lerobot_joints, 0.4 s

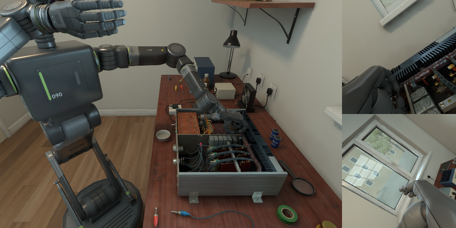R joints 99 23 -54 126 -146 77 -21, 387 75 664, 30 95 9, 96 -30 -2, 96, tips 15 -12 123, 21 106 124, 4 106 125, -13 107 122, -28 104 102. L joints 87 64 -115 83 27 -49 104, 566 530 126, 26 14 -96, -68 -67 -28, 7, tips 18 -32 106, 18 -62 108, 6 -44 64, -10 -42 58, -22 -41 52. Torso joints 341. Camera 842 -183 684, -60 59 -54, 71 71 -1
{"right_j1.pos": 98.8, "right_j2.pos": 22.7, "right_j3.pos": -54.4, "right_j4.pos": 126.0, "right_j5.pos": -146.3, "right_j6.pos": 77.1, "right_j7.pos": -21.0, "right_grip.pos": 100, "right_thumb_x.pos": 15.0, "right_thumb_y.pos": -12.0, "right_thumb_z.pos": 123.1, "right_index_x.pos": 21.1, "right_index_y.pos": 105.6, "right_index_z.pos": 124.2, "right_middle_x.pos": 4.0, "right_middle_y.pos": 106.3, "right_middle_z.pos": 125.3, "right_ring_x.pos": -12.5, "right_ring_y.pos": 106.7, "right_ring_z.pos": 121.6, "right_little_x.pos": -28.1, "right_little_y.pos": 104.4, "right_little_z.pos": 102.2, "left_j1.pos": 87.5, "left_j2.pos": 63.8, "left_j3.pos": -115.3, "left_j4.pos": 82.6, "left_j5.pos": 27.5, "left_j6.pos": -49.3, "left_j7.pos": 103.8, "left_grip.pos": 7, "left_thumb_x.pos": 17.7, "left_thumb_y.pos": -31.6, "left_thumb_z.pos": 105.6, "left_index_x.pos": 18.3, "left_index_y.pos": -62.4, "left_index_z.pos": 108.4, "left_middle_x.pos": 6.2, "left_middle_y.pos": -44.4, "left_middle_z.pos": 64.3, "left_ring_x.pos": -9.6, "left_ring_y.pos": -41.5, "left_ring_z.pos": 57.5, "left_little_x.pos": -21.8, "left_little_y.pos": -41.2, "left_little_z.pos": 52.0, "t1.pos": 341.0}

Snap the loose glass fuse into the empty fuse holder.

{"right_j1.pos": 98.8, "right_j2.pos": 22.7, "right_j3.pos": -54.3, "right_j4.pos": 126.0, "right_j5.pos": -146.2, "right_j6.pos": 77.1, "right_j7.pos": -21.1, "right_grip.pos": 100, "right_thumb_x.pos": 14.9, "right_thumb_y.pos": -12.0, "right_thumb_z.pos": 123.1, "right_index_x.pos": 21.1, "right_index_y.pos": 105.6, "right_index_z.pos": 124.2, "right_middle_x.pos": 3.9, "right_middle_y.pos": 106.3, "right_middle_z.pos": 125.3, "right_ring_x.pos": -12.6, "right_ring_y.pos": 106.7, "right_ring_z.pos": 121.6, "right_little_x.pos": -28.2, "right_little_y.pos": 104.3, "right_little_z.pos": 102.2, "left_j1.pos": 87.4, "left_j2.pos": 63.8, "left_j3.pos": -115.3, "left_j4.pos": 82.9, "left_j5.pos": 27.3, "left_j6.pos": -49.6, "left_j7.pos": 104.0, "left_grip.pos": 3, "left_thumb_x.pos": 18.3, "left_thumb_y.pos": -33.1, "left_thumb_z.pos": 104.7, "left_index_x.pos": 19.0, "left_index_y.pos": -57.5, "left_index_z.pos": 106.2, "left_middle_x.pos": 6.3, "left_middle_y.pos": -44.5, "left_middle_z.pos": 64.3, "left_ring_x.pos": -9.7, "left_ring_y.pos": -41.7, "left_ring_z.pos": 57.4, "left_little_x.pos": -21.2, "left_little_y.pos": -40.4, "left_little_z.pos": 52.5, "t1.pos": 340.9}
